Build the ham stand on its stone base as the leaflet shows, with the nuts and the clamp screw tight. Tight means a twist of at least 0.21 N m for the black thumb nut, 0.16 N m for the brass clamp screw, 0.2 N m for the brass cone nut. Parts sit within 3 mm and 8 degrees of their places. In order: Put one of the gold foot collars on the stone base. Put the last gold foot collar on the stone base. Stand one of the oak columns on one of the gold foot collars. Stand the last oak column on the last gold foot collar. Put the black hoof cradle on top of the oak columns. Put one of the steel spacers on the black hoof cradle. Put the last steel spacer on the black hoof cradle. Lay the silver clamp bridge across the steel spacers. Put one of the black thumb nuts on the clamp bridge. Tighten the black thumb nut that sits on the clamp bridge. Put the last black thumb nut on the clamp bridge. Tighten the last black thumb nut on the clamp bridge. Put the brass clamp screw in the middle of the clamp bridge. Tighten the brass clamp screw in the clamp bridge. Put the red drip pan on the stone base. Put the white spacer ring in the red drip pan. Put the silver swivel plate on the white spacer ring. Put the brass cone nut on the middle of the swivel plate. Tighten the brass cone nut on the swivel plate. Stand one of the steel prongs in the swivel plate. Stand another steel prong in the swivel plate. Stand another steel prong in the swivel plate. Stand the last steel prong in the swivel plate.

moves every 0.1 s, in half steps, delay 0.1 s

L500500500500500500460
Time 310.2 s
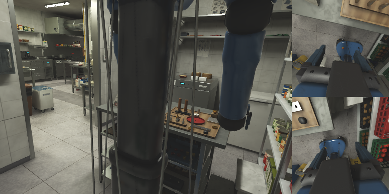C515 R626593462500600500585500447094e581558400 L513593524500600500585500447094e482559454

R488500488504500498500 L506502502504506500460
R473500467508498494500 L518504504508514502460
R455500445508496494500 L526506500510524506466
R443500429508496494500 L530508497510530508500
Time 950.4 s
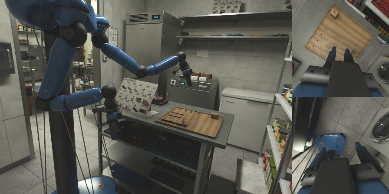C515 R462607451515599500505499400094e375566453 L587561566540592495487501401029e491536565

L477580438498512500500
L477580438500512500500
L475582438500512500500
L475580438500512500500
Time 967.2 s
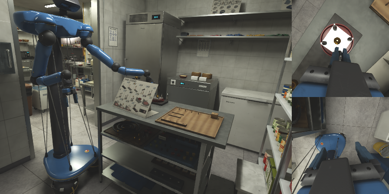C515 R359607563514599495470499405094e278566596 L529607675540591495488500401013e426541679

hold
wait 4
L494504500
L490508502
L492510502
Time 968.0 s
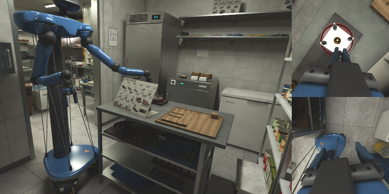C515 R359607563514599495470499405094e278566596 L528608675540591495488500401013e425542679

L496508502
L500506500
L500508500
L500508500
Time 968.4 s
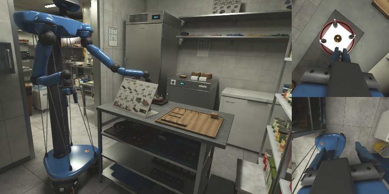C515 R359607563514599495470499405094e278566596 L527610675540591495488500401013e425543680

L500508500
L500504500
hold
hold
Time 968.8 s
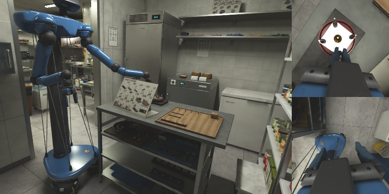C515 R359607563514599495470499405094e278566596 L527612675540591495488500401013e425542680

L500506500
L500510500
L500508500
hold
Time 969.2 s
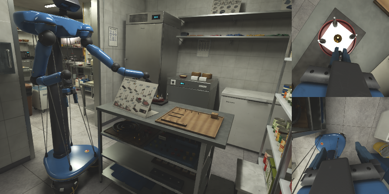C515 R359607563514599495470499405094e278566596 L527613675540591495488500401013e426541680

hold
L498500500500500500510
hold
hold
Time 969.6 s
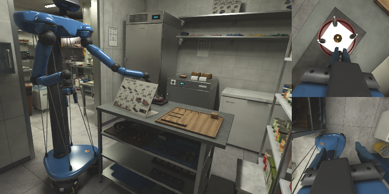C515 R359607563514599495470499405094e278566596 L527613675541591495488500401013e426541680

hold
hold
hold
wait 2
L500474500500500500540
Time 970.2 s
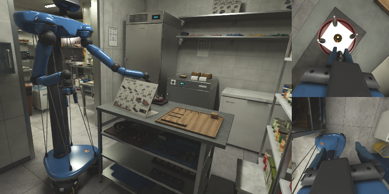C515 R359607563514599495470499405094e278566596 L527613675540591495488500401023e425542680

L500446500500500500540
L502428500500500498540
L504418500500500496540
L508408500500500486528
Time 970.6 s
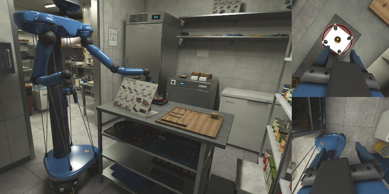C515 R359607563514599495470499405094e278566596 L528601675542591495488500401074e423544680

L512402498498500476500
L506398498499500470500
L496398500499500468500
L480406502499500468500
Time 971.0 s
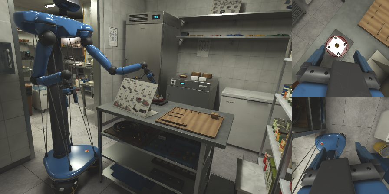C515 R359607563514599495470499405094e278566596 L529579675558582495489502401094e418549680

L468420501501500466500
L460452501501500472500
L462482501498500480500
L476496500
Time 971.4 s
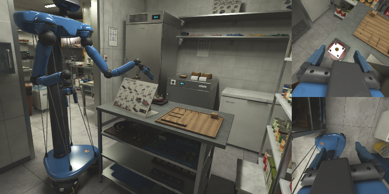C515 R359607563514599495470499405094e278566596 L521565675574567495489504401094e407559680

L494500500500500496500
hold
hold
hold
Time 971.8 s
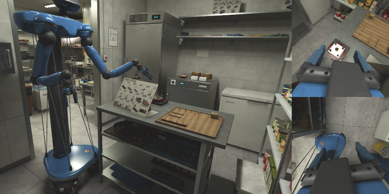C515 R359607563514599495470499405094e278566596 L520565675576565495489504401094e403561680

hold
hold
hold
hold
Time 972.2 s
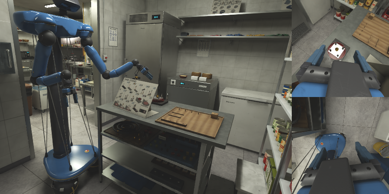C515 R359607563514599495470499405094e278566596 L520565675576565495489504401094e403561680

hold
hold
hold
hold
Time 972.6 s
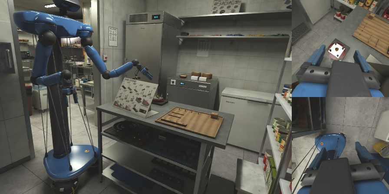C515 R359607563514599495470499405094e278566596 L520565675576565495489504401094e403561680

hold
hold
hold
hold
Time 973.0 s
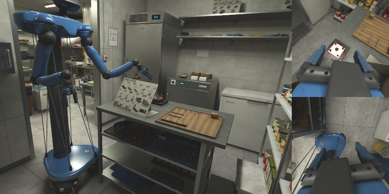C515 R359607563514599495470499405094e278566596 L520565675576565495489504401094e403561680

done
